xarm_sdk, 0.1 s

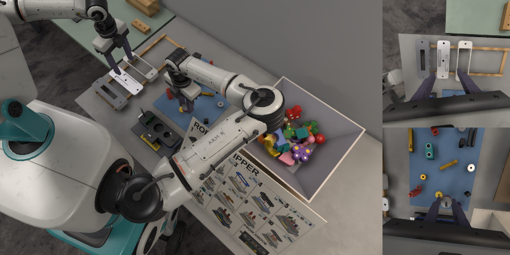R 435 -147 73, 0 0 -100, -39 -92 0, 35. L 500 139 132, 0 0 -100, 98 -18 0, 70. Base. Camera 17 -390 900, 37 21 -90, 36 -93 -7
right.set_servo_cartesian([434.8, -147.1, 73.4, -180.0, -0.2, -23.0])
right.set_gripper_position(232)
left.set_servo_cartesian([500.2, 139.4, 131.8, -179.9, 0.1, 79.6])
left.set_gripper_position(465)
base.move(0.0, 0.0, 0.0)

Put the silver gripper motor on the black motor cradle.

right.set_servo_cartesian([414.9, -124.1, 82.4, -180.0, -0.2, -22.6])
right.set_gripper_position(2)
left.set_servo_cartesian([500.2, 139.4, 131.9, -180.0, 0.1, 79.6])
